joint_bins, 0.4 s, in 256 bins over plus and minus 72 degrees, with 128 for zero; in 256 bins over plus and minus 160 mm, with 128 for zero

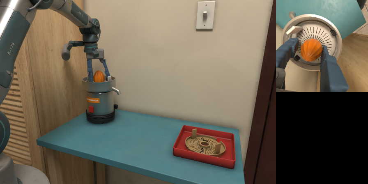R joints -2 32 78 0 69 -24, 648 18 213, 1 0 -100, -43 90 -1, 67. Torso joints 43. Camera -249 -461 439, 92 26 -28, 27 -96 0

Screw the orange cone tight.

130 124 134 128 125 67 189 128
